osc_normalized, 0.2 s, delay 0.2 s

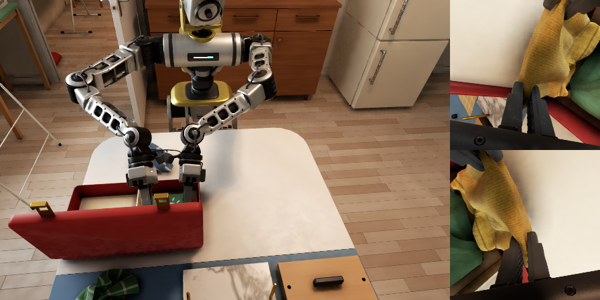R 666 -184 146, 77 12 -63, 64 -15 75, 8. L 665 -83 144, 77 -13 -63, -64 -14 -75, 7. Base. Camera 1170 -54 841, -72 10 -68, 11 99 3

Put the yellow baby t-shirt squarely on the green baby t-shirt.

[-0.058, 0.001, -0.003, 0.000, 0.000, 0.000, 0.91, -0.056, -0.003, -0.007, 0.000, 0.000, 0.000, 0.91, 0.000, 0.000, 0.000]
